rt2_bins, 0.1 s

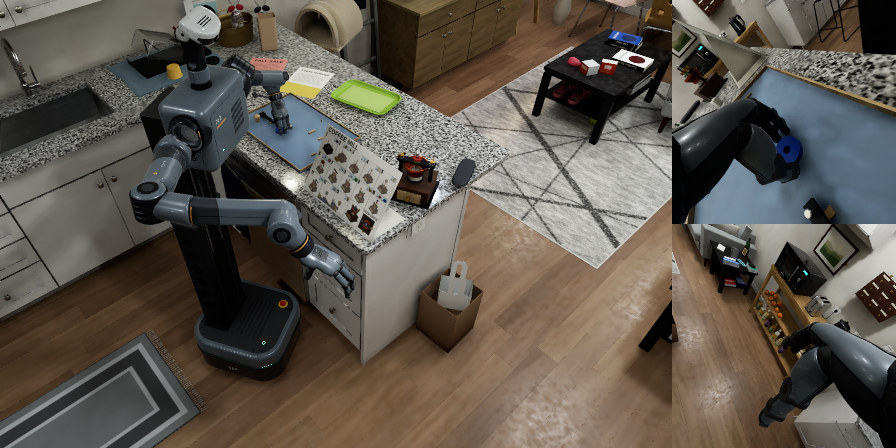R 628 -447 399, 0 0 -100, 100 7 0, 96, tips 16 -13 122, 29 106 123, 6 107 124, -18 107 121. L -15 629 24, 0 0 -100, -71 71 0, 45, tips 16 -15 123, 26 -79 125, 6 -75 124, -13 -40 67. Base. Camera 948 -1251 1494, -24 66 -71, 95 32 -2

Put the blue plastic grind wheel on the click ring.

0 128 128 128 128 128 128 0 128 128 128 128 128 128 128 128 128 128 128 128 128 128 128 128 128 128 183 128 127 128 128 129 128 128 130 128 128 128 128 128 128 128
